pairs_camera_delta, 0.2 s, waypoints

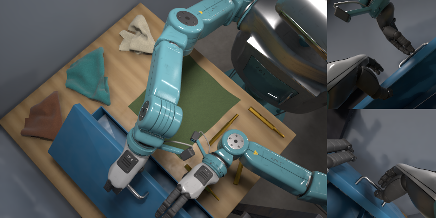R -88 167 660, -10 38 92, -69 64 -34, 19, tips 15 33 124, 19 68 125, 4 66 125. L 9 236 658, -60 74 31, 35 -10 93, 58, tips 15 -11 124, 21 -84 126, 4 -84 125. Base. Camera 1773, 1 -29 -96

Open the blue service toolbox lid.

R: position x=+0 y=-28 z=-23 rotation rx=+0.4 ry=+0.5 rz=-0.1 grip=+14 thumb thumb_x=+0 thumb_y=-11 thumb_z=+0 index index_x=+1 index_y=+9 index_z=+0 middle middle_x=+0 middle_y=+7 middle_z=+0 | L: position x=+0 y=+0 z=-1 rotation rx=+0.1 ry=+0.1 rz=+0.0 grip=-1 thumb thumb_x=+0 thumb_y=-1 thumb_z=+0 index index_x=+0 index_y=+0 index_z=+0 middle middle_x=+0 middle_y=+1 middle_z=+0 | base forward=+1 left=+0 turn_left=+0.0
